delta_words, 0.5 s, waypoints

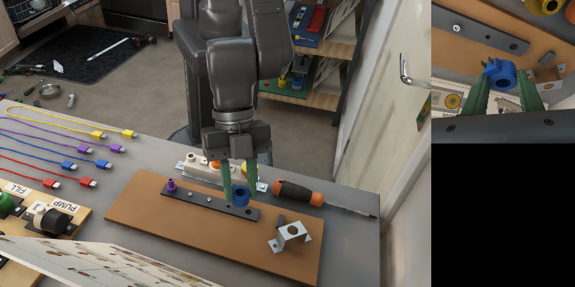R 42 446 364, 10 90 -43, 98 -1 21, 32. Camera 527, 0 67 74, 100 0 0

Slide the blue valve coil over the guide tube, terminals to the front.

R left 21 up 18 away 59 cw 33 close 4
